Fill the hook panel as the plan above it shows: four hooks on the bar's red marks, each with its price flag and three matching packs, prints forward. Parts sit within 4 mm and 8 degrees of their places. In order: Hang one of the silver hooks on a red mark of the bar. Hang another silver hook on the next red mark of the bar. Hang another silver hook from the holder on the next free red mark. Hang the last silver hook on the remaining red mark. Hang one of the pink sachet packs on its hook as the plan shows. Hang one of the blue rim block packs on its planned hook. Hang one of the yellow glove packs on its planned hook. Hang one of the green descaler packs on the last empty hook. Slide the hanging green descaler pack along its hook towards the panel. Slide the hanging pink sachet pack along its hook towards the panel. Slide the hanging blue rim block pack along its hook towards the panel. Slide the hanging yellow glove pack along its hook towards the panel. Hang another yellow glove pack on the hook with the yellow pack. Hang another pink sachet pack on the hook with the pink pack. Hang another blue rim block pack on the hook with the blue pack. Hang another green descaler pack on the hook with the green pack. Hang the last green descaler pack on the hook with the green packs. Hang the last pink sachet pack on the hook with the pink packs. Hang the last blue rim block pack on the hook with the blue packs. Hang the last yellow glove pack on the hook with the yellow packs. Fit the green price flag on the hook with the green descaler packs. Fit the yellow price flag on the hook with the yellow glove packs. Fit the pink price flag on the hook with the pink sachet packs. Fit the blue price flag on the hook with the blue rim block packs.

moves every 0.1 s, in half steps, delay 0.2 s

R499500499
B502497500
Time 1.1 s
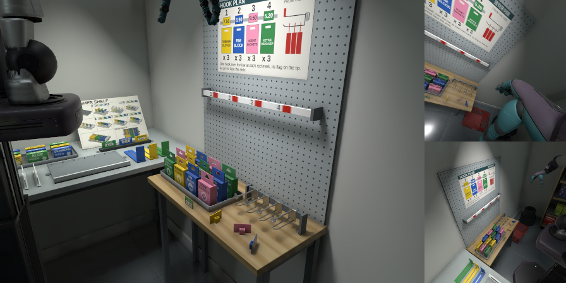C518 R490482420500600500593500536096t515488623i521606624m504606625r487607622l472604602e383419437

B507490500
B515479500
B522468500
B528459500
B533453500
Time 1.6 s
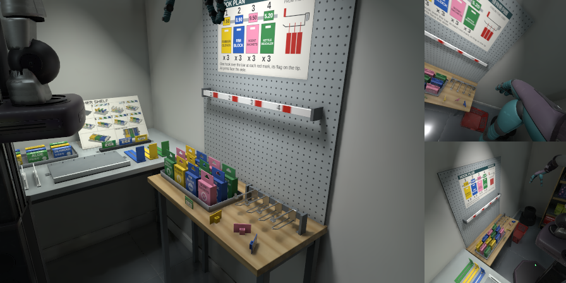C518 R497481415500600500593500536096t515488623i521606624m504606625r487607622l472604602e391419432

B536449500
B537447500
B537447500
B535450500
B532454500
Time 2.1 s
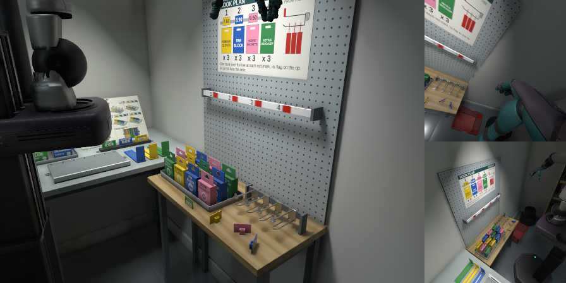C518 R522482399500600500593500536096t515488623i521606624m504606625r487607622l472604602e412419417

B527461500
B522469500
B515479500
B507490500
hold
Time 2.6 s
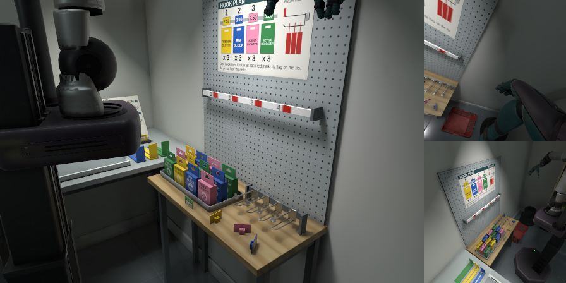C518 R544482384500600500593500536096t515488623i521606624m504606625r487607622l472604602e436419402

hold
hold
hold
hold
hold
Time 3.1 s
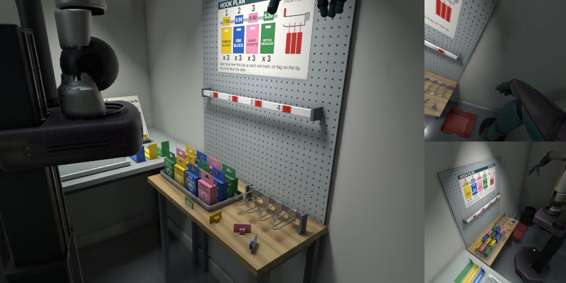C518 R544482384500600500593500536096t515488623i521606624m504606625r487607622l472604602e438419400

hold
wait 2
Ri501500500r500487501l500497502
Ri502500500m501500500r500460494l502476507
Rm502500500r502439468l506444494
Ri502500500m502500500r503448451l507438465
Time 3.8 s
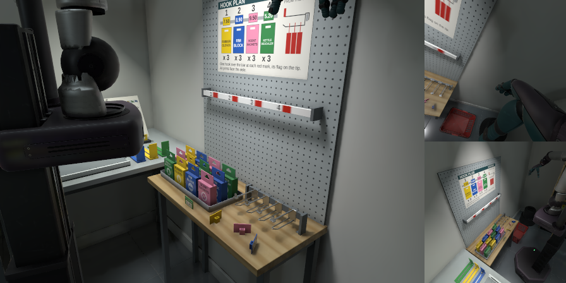C518 R545482383500600500593500536096t515488623i522605624m504606625r487600622l472603603e438419400

Rr502474452l505460454
Rr501494473l502489463
Rl500500487
Rt500502501i500497501m500498500r500500497l500501494
R498514511500494500500t500512501i500485501m500488500
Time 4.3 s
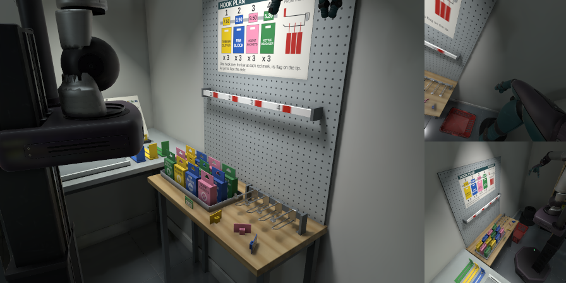C518 R545482383500600500593500536096t515488623i524605624m506606625r490540568l479538563e438419400

R497534530500486500500
R496562553500474500500t500514501i500489500m500488500
R495584571501466499500t500512500i500490500m500488500
R495600584501460499500t500513500i500489500m500488500
R494610591501456499500t500512500i500489500m500488500
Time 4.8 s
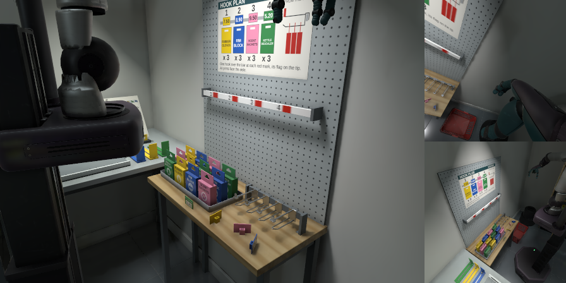C518 R544487388500600500590500544075t515502624i524590626m506593625r490540566l478539560e440419401

R494614594501454499500t500511500i500489500m500488500
R494616597501454499500t500510500i500488500m500488500
R494616597501456499500t500509500i500487500m500488500
R494616597501456499500t500509500i500488500m500488500
R494616597503456500500t500510500i500493500m500495500
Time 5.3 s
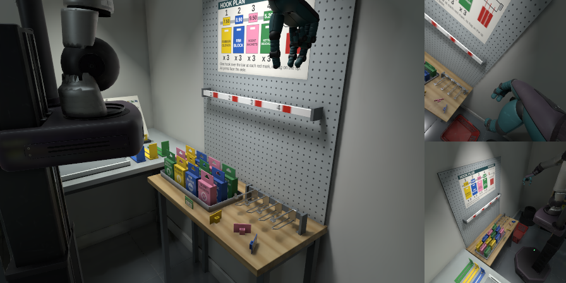C518 R544507405500600500575499566042t515518625i524574626m506576625r490540566l478539559e448419405

R493616595503454500500t500506500m500494500
R494616597504454498500t500504500
R494616597503454497500t500501499i500498499m500498499e599540543
R494616597503456497500t500508497i499495498m500496498r500500498l501500499e599548546
R494616597501456499500t500502500i500499500m500499500r501500500l501500500
